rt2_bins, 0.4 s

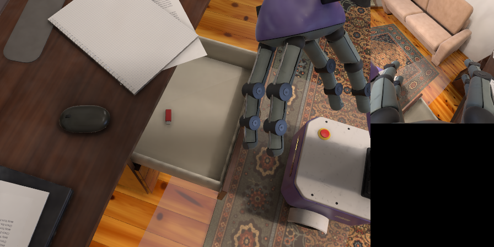R 330 283 1024, -46 67 -59, 65 70 29, 126, tips 18 -74 147, 18 74 147, -18 74 147, -18 -74 147. Camera 417 459 1347, 13 -36 -93, -94 -33 0

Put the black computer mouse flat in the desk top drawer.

0 135 129 129 121 130 110 27 128 138 128 128 119 128 128 119 128 128 137 128
